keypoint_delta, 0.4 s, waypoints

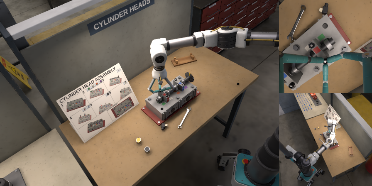R 24 994 872, 0 100 0, -88 0 48, 10, tips 0 -11 168, 9 5 168, -10 6 168. Base. Camera 1952, -8 75 66, 99 10 0

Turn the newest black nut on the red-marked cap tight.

R500500499485500492516500510t500519486i477488482m523487482 B500500500
